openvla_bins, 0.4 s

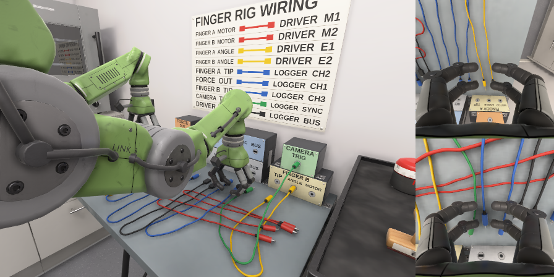R 68 156 627, -1 95 32, -79 -20 57, 21, tips 19 -19 131, 18 18 130, -18 18 130, -18 -18 131. L -225 0 735, -1 95 32, -76 -21 61, 20, tips 18 18 131, 18 -18 131, -18 -18 131, -18 18 131. Base. Camera 370, 1 -95 -32

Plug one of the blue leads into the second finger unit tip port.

126 132 131 128 128 128 42 128 128 128 128 128 128 128 128 128 128 128 128 128 128 128 128 128 128 42 128 128 128 128 128 128 128 128 128 128 128 128 128 128 128
